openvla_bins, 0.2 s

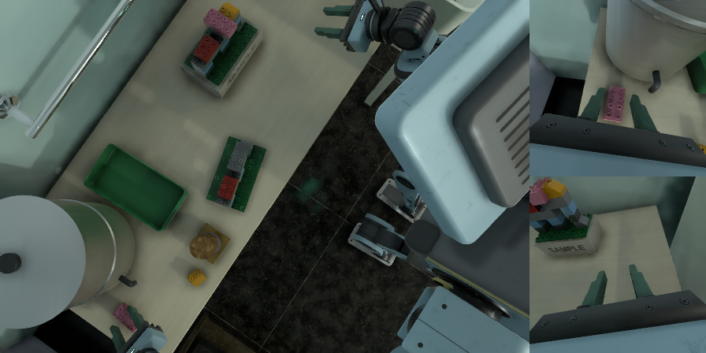R 137 -352 969, -74 -27 62, 40 -91 8, 41. L -313 321 949, -56 -41 73, 64 -76 7, 46. Base. Camera 1014, -1 -9 -100

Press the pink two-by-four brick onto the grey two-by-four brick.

128 128 128 128 128 128 94 128 129 136 128 128 128 106 128 128 128
